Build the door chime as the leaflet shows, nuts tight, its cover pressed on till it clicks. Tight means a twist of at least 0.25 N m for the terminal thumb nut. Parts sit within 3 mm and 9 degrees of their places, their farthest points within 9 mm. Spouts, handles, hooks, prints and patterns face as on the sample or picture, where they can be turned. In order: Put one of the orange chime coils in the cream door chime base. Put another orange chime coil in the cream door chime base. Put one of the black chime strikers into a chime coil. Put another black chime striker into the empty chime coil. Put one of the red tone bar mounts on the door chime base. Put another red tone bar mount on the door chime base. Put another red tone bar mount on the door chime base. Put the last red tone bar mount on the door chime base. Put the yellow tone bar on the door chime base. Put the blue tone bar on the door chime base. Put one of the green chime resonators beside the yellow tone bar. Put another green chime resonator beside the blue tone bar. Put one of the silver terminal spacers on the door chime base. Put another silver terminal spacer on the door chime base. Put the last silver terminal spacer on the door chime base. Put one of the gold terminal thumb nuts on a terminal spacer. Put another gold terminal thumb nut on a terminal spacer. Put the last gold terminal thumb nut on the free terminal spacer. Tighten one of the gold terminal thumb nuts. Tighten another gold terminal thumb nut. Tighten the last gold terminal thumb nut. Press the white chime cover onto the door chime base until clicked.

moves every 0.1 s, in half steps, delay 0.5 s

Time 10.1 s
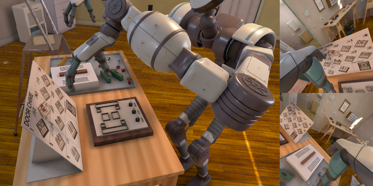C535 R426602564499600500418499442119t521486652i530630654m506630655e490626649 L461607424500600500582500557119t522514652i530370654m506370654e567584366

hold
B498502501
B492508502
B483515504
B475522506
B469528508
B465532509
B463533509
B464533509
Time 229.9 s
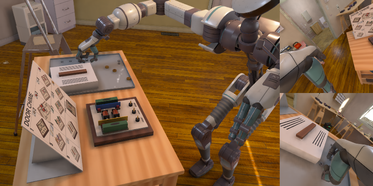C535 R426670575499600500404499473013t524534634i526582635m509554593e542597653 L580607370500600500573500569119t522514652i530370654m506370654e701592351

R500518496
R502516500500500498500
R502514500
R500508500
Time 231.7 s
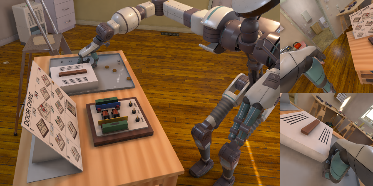C535 R427678572500600500404500473003t524540634i527574635m509554593e540598651 L580607370500600500573500569119t522514652i530370654m506370654e701592351

Rt501506498i501494498m500500496
Rm500500496
Rm500500496
Rt500504498i500496498m500500496
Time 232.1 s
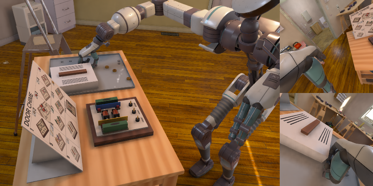C535 R427678572500600500404500473002t524540633i527573635m509554593e540598651 L580607370500600500573500569119t522514652i530370654m506370654e701592351

Rt500502499i500497499m500500496
R500500500m500501497
R500492500m500501499
R500482500
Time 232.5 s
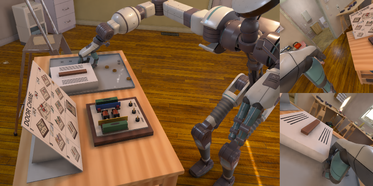C535 R427678572500600500404500473002t525541633i527573636m509554588e540598651 L580607370500600500573500569119t522514652i530370654m506370654e701592351

R500470500
R500462500
R500448498t500503499
R503436494500498500500
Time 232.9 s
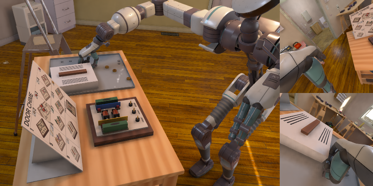C535 R427678572500600500404500473002t524541633i527572636m509554583e540598651 L580607370500600500573500569119t522514652i530370654m506370654e701592351

R513424477500496500500i500497498e504502502
R525422457500494500500i501497498e500506500
R538430434500490500500i501496498m500500499e494506497
R548444419500486500500t501504499m500501498
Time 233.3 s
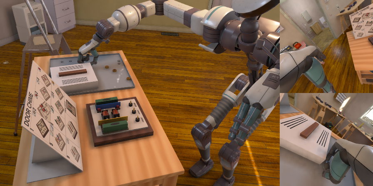C535 R427674572500600500404500474002t524541633i527572636m509555583e541597652 L580607370500600500573500569119t522514652i530370654m506370654e701592351

R551456412500486498500t501505498i501495497m500501497
R554468408500486498500
R554474406500486498500t501506498i501494497m500500498
R556478406500486500500
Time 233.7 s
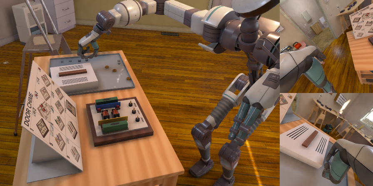C535 R430657567499600500404499471002t524541633i527572636m509555583e542597652 L580606370500600500573500569119t522514652i530370654m506370654e701592351

R556482406500484500500
R556484406498484498500
R556486404498484498500
R556490404500484498500
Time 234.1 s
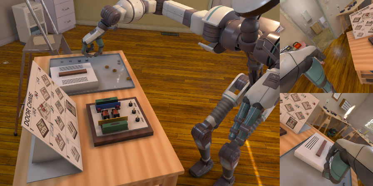C535 R441647549499600500408499462003t525541633i527572636m509556580e538597650 L580607370500600500573500569119t522514652i530370654m506370654e701592351

R556494404500486500500
R556494404498486500500
R556496404498484500500
R556498404500484498500e443502441
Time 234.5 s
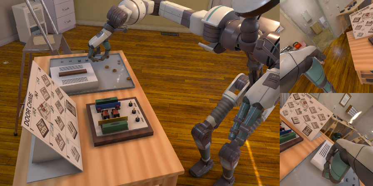C535 R453643529499600500412499452003t525541634i527572636m509555579e530598644 L580607370500600500573500569119t522514652i530370654m506370654e701592351

R556502404500486498500t500504499i500496498e442498432
R556502402498486500500t500503499m500500501e444498429
R558506404500484500500t500502499i500497498m500500502
R556506406500484500500m500500503
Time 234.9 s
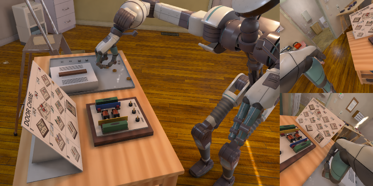C535 R465642509499600500418499443003t525541634i527572636m509555579e520599635 L580607370500600500573500569119t522514652i530370654m506370654e701592351

R556512406498484500500t501503499
R556516404498484500500e452508412
R556518404498486500500t500503499e455506406
R556522406500486500500e459506406
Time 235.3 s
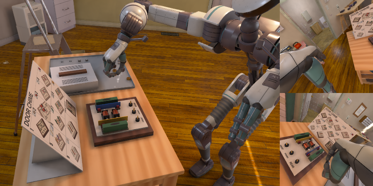C535 R477642488500600500425499434003t525541634i527572636m509555579e508599621 L580607370500600500573500569119t522514652i530370654m506370654e701592351

R553530412500486500500e465510409
R550538418498486500500
R538544436498490500500t500504499i501496498m500500499
R525546457498494500500t500504498m500500498
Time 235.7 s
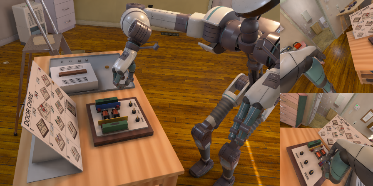C535 R489644468500600499433499426003t525541634i527572635m509555582e497601604 L580606370500600500573500569119t522514652i530370654m506370654e701592351

R513546479t500505498i501495497
R505536495498498500500m500500498
R500522500i501494497
Ri501495498
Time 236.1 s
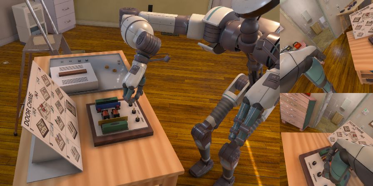C535 R500650449500600500441500419003t525541634i527572635m509556582e489604584 L580607370500600500573500569119t522514652i530370654m506370654e701593351

Rt500503499i500496498m500500501
Rm500500502
R500502500m500499503
R502510500m500499503
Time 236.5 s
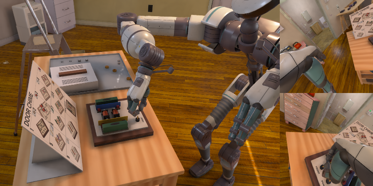C535 R504659443500600499443499418003t524541634i527572635m509556580e488609578 L580607370500600500573500569119t522514652i530370654m506370654e701593351

R502520500502500500500
R502522500
R500520500e502504498
R500516500e502502500
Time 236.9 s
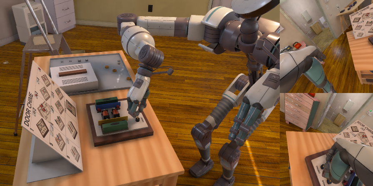C535 R504660443500600499444499417003t524541634i527572636m509555580e488609578 L580607370500600500573500569119t522514652i530370654m506370654e701593351

R500512500
hold
hold
hold
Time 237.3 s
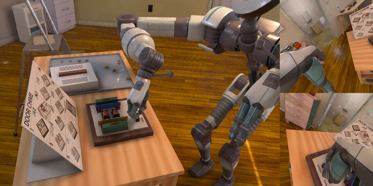C535 R504663443500600500443500417002t524541634i527572636m509554583e488611577 L580607370500600500573500569119t522514652i530370654m506370654e701593351

hold
R500506500
R500512500
R500512500
